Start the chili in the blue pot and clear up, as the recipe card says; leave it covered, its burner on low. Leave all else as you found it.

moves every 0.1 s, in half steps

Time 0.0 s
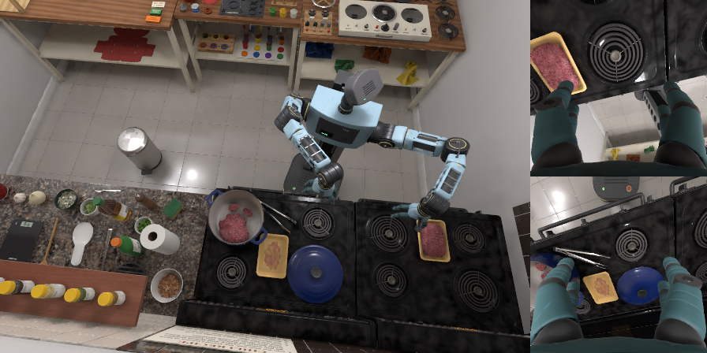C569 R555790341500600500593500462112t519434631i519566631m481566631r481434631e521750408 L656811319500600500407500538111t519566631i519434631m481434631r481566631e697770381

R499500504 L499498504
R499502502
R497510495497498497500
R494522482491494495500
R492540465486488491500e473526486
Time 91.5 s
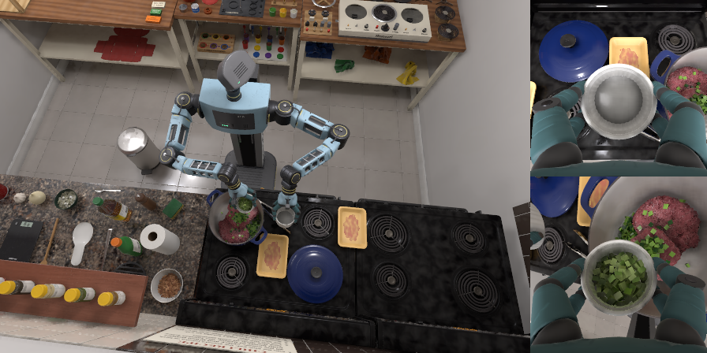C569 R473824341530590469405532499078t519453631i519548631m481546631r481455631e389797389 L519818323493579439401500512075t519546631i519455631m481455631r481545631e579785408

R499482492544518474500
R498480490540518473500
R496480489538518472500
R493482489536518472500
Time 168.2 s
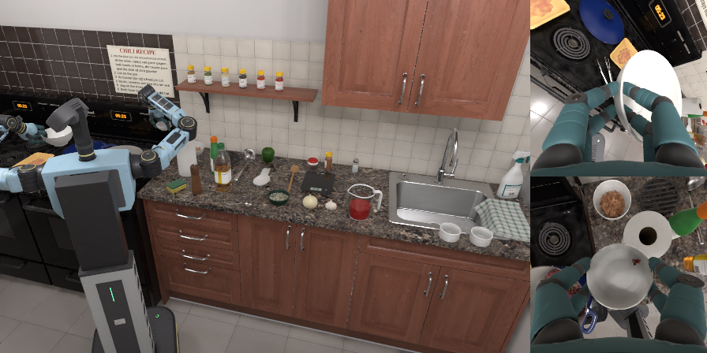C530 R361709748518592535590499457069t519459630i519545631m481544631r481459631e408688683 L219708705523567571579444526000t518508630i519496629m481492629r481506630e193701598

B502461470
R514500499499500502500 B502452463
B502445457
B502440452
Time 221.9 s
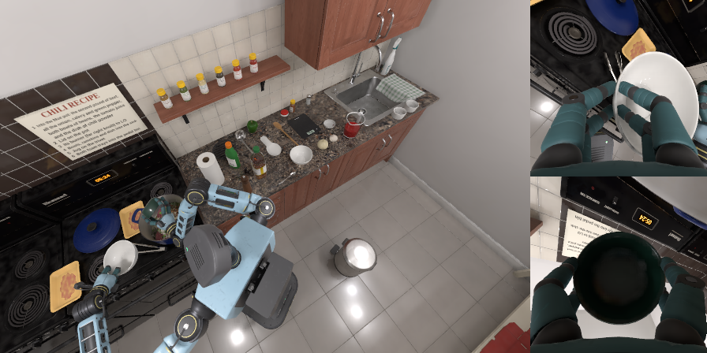C557 R344734359426482565435545439104t520441631i519561631m481557632r481445632e421684354 L316741287465571561535450579000t519506629i519491630m481490630r481504630e379709190

R499494506460502524500 Lt500477486i499538468m499531479r499472482
R499494506450502531500
R500494508442504534500
R498492509439504537500
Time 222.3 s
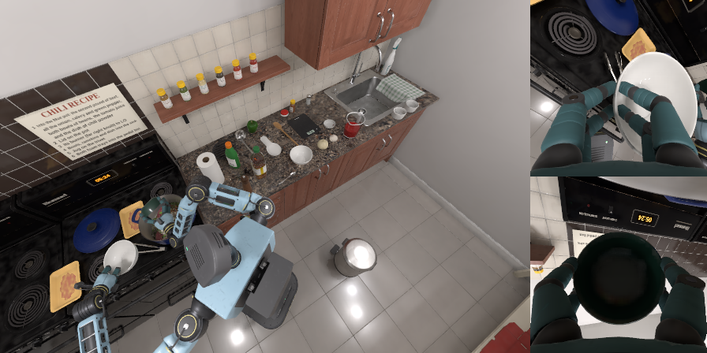C557 R344734360430488570429516431104t520441631i519561631m481557632r481445632e422685358 L316741287465571561535450579000t519506630i519492630m481490630r481504630e379709190

R498492509439504537500e503518540
R498492509439504537500
R500494508441504537500
R498492511441504537500
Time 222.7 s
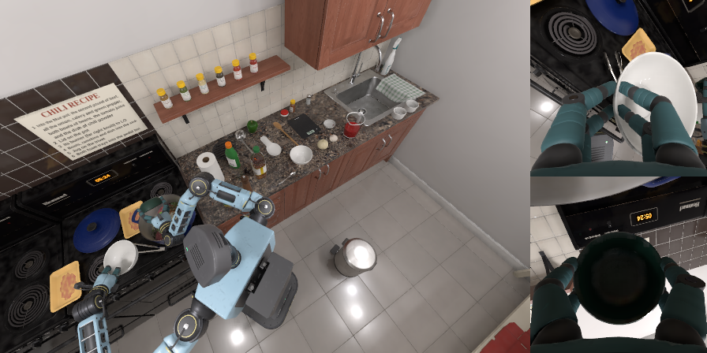C557 R343733361433500574428475435104t520441631i519561631m481557632r481445632e423688365 L316741287465571561535450579000t519506630i519492630m481490630r481504630e379709190

R497492513441508528500
R495490515439512519500
R495490522439518504500
R492492527438522492500 Lt501477485i499538468m499531479r499472481
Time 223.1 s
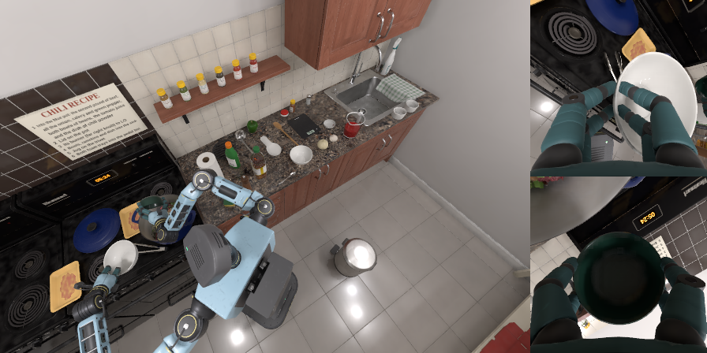C557 R341733364437519576429445455104t520441631i519561631m481557632r481445632e425689371 L316741287465571561535450579000t519506630i519492630m481490630r481504630e379709190

R493494530439524484500
R493496532438522482500
R496498534437522484500
R498502535437524486500
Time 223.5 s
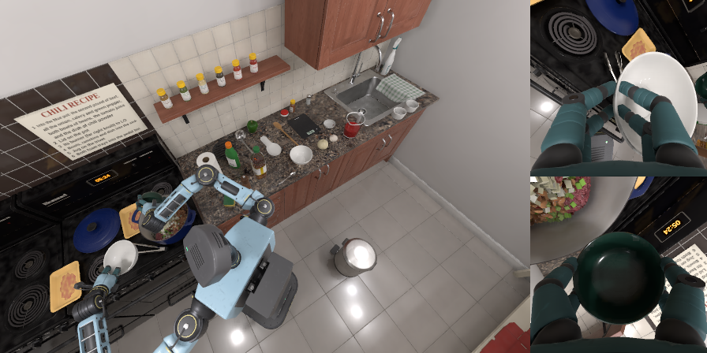C557 R340733369452552570419442487104t520441631i519561631m481557632r481445632e427690376 L316741287465571561535450579000t519506630i519492630m481490630r481504630e379709190

R502506534436524489500
R504510534434524491500
R507512531435524495500
R509516531436524497500
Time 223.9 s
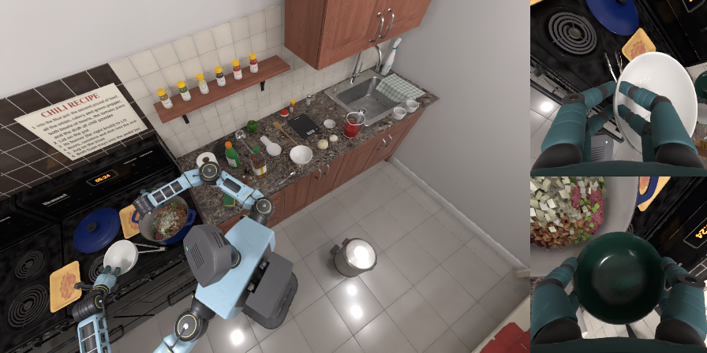C557 R340736374465579550417449522104t520441631i519561631m481557632r481445632e429693381 L316741287465571561535450579000t519506630i519492630m481490630r481504630e379709190

R513518528434526499500
R515522527434526501500
R516522523433526504500
R517524519433524506500
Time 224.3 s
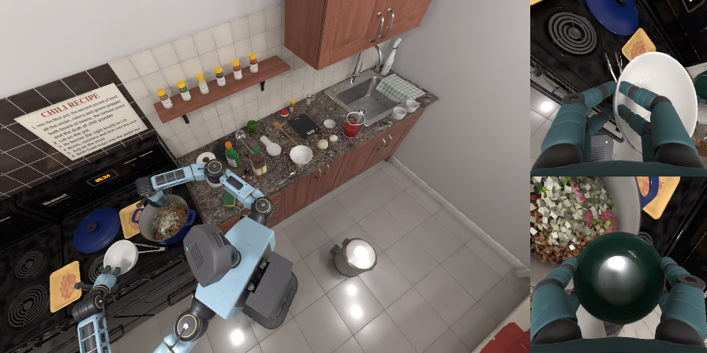C557 R342740378470593520422464552104t520441631i519561631m481557632r481445632e432698387 L316741287465571561535450579000t519506630i519492630m481490630r481504630e379709190

R518522514434524509500
R519520510435524513500
R522516507438524515500
R530514505440524514500
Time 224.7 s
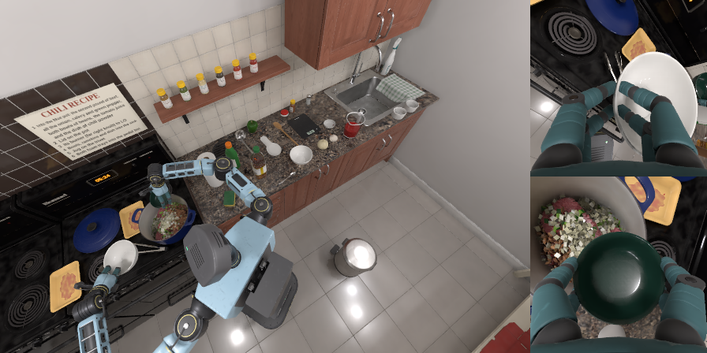C557 R344744379465593488433484573104t520441631i519561631m481557632r481445632e439706396 L316741287465571561535450579000t519506630i519492630m481490630r481504630e379709190

R548508501449522512500
R571500497459518510500
R602490490475514506500
R626482486486510501500
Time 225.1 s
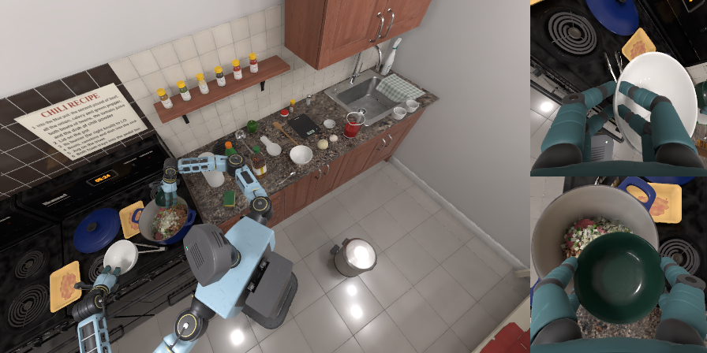C557 R354745379456585470443500582104t520441631i519561631m481557632r481445632e453712405 L316741287465571561535450579000t519506630i519492630m481490630r481504630e379709190

R622482485494506499500
R600484486498504499500
R562492491
R530496495
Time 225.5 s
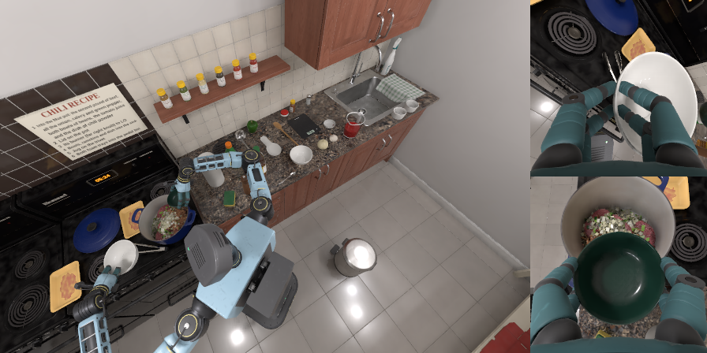C557 R371742377454583469447502585104t520441631i519561631m481557632r481445632e469713411 L316740287465571561535450579000t519506630i519492630m481490630r481504630e379709190

hold
hold
hold
hold
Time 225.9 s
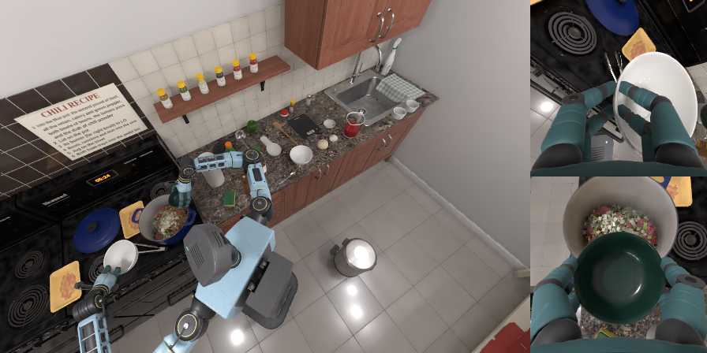C557 R372742377455584469446503584104t520441631i519561631m481557632r481445632e470713411 L316741287465571561535450579000t519506630i519492630m481490630r481504630e379709190

B497499499
B492497498
B486495497
B481494496
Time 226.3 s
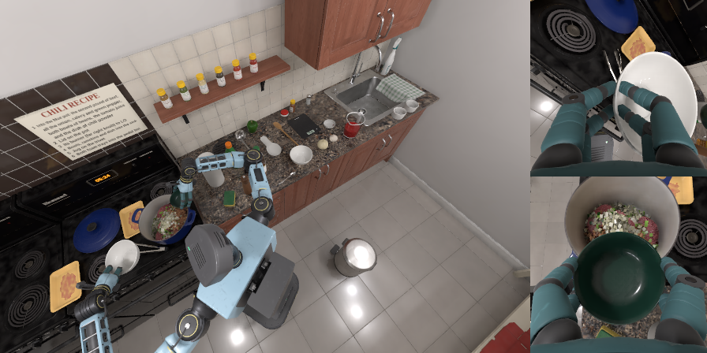C557 R375742376456584469447503585104t520441631i519561631m481557632r481445632e473713410 L318741287465571561535450579000t519506630i519492630m481490630r481504630e382709190

B475492494
B469490492
B464488491
B459486490
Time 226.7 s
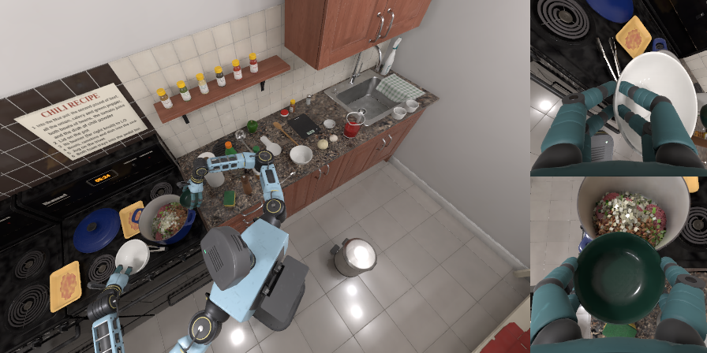C557 R389742376455584470448503586104t520441631i519561631m481557632r481445632e488712408 L331741287466571562537450578000t519506630i519492630m481490630r481504630e392709189

B454484489
B449483487
B445482486
B442481485
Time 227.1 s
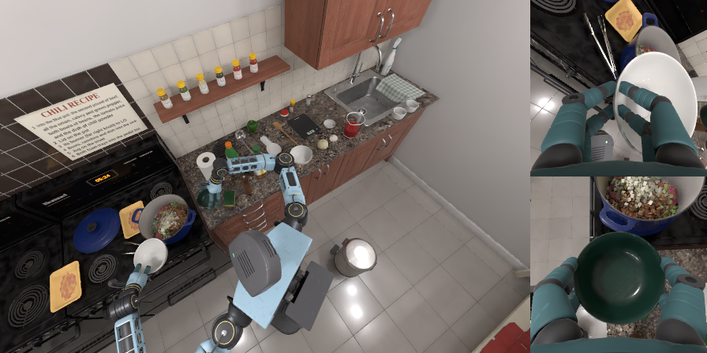C557 R414742374454584472451503587104t520441631i519561631m481557632r481445632e514712403 L353741288468571563540450577000t519506630i519492630m481490630r481504630e410709188

B438480485
B435479484
B432478484
B430477483
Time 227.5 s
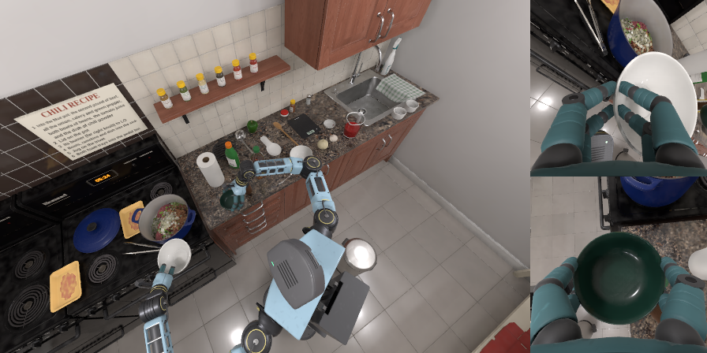C557 R445742371452584474455503590104t520441631i519561631m481557632r481445632e546713395 L380741288471571564543450575000t519506630i519492630m481490630r481504630e433709185

B428476482
B427476482
B426476482
B426476482
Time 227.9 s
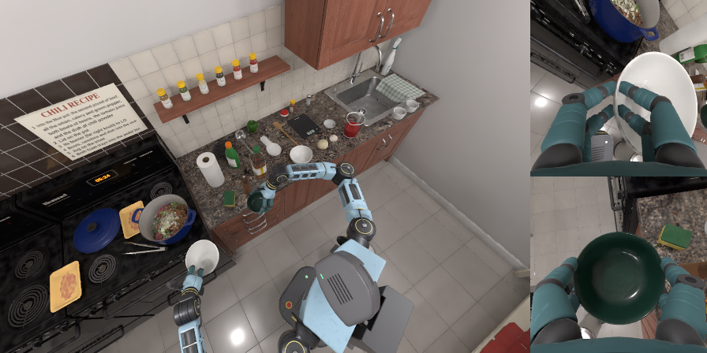C557 R481742366451584476460503592104t520441631i519561631m481557632r481445632e583713384 L412740286475571566547450573000t519506630i519492630m481490630r481504630e459709181

B426476482
B427476482
B427477482
B429477482
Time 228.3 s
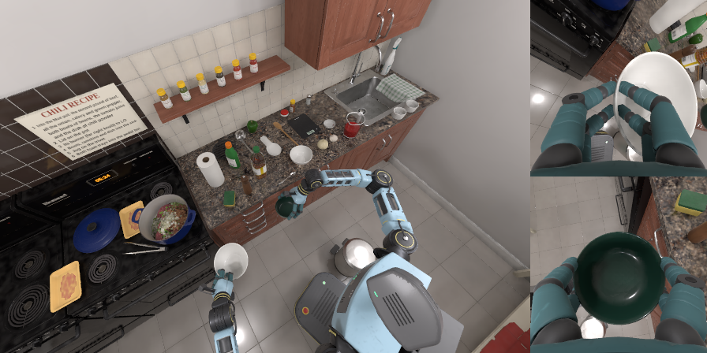C557 R516742358450584479465503594104t520441631i519561631m481557632r481445632e619713372 L443741282478571567551450570000t519506630i519492630m481490630r481504630e485709175

B431478483
B433478484
B436479484
B439480485
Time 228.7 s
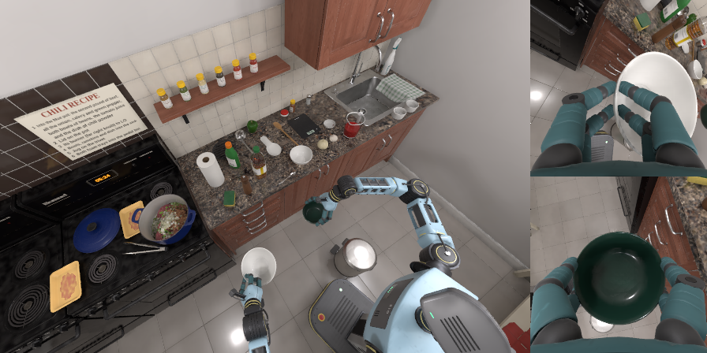C557 R549742350449584481469503595104t520441631i519561631m481557632r481445632e652713358 L472741277481571568554450568000t519506630i519492630m481490630r481504630e508709168

B443481486
B447482487
B452484488
B456486489
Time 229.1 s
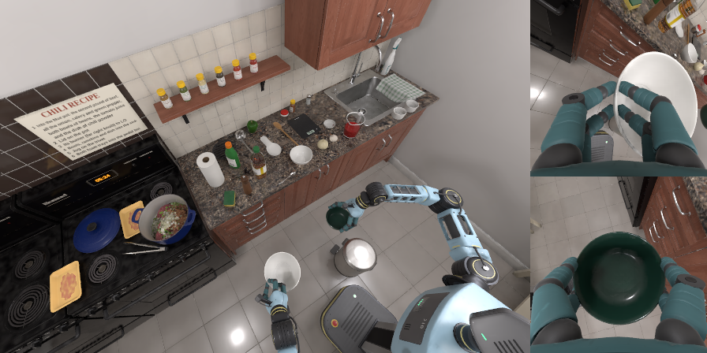C557 R574742342448584483473503596104t520441631i519561631m481557632r481445632e677713347 L495740273484571569556450565000t519506630i519492630m481490630r481504630e527709162

B461487490
B466488491
B471490493
B477493495
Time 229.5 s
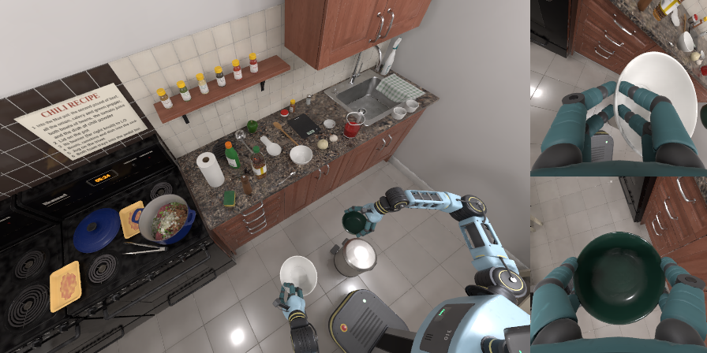C557 R589742337448584485475503597104t520441631i519561631m481557632r481445632e694713339 L508740270485571569558450564000t519506630i519492630m481490630r481504630e539709158

B483495496
B488496497
hold
B498497499
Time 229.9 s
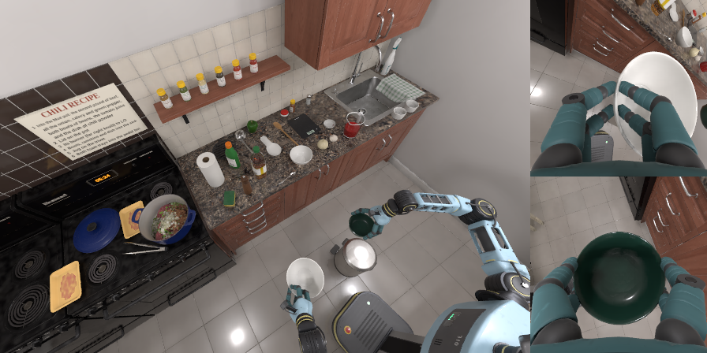C557 R596742334448584485477503597104t520441631i519561631m481557632r481445632e700713335 L514741268486571569559450563000t519506630i519492630m481490630r481504630e543709156

B500492498
B500485496
B500477493
B499470491
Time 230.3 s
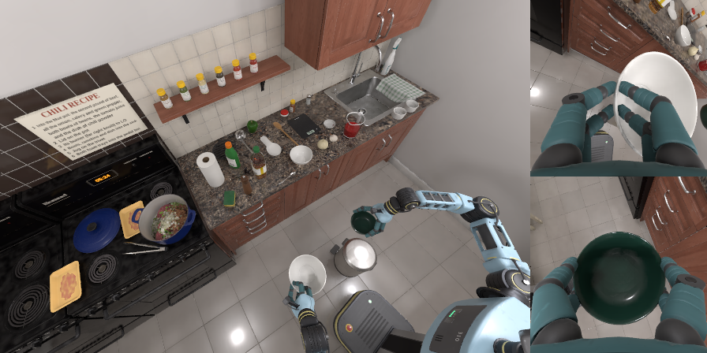C557 R601742338448584486478503597104t520441631i519561631m481557632r481445632e706713338 L518741272487571569559449563000t519506630i519492630m481490630r481504630e546709161

L511494502500500500500 B498462489
B498456488
B498450486
B498445484
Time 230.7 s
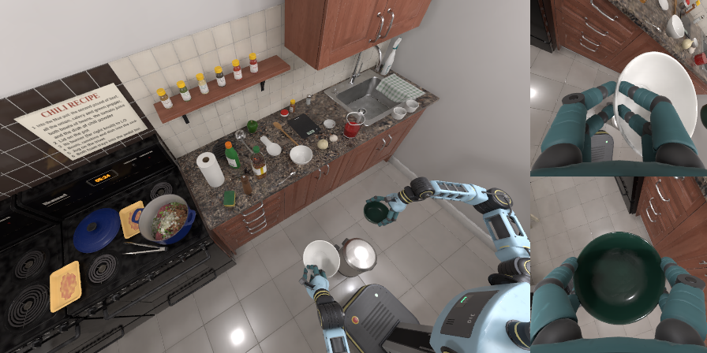C557 R620742351447584488481503598104t520441631i519561631m481557632r481445632e723713348 L535741288489571569561450561000t519506630i519492630m481490630r481504630e558709176

B498440482
B498436481
B497433481
B497430480
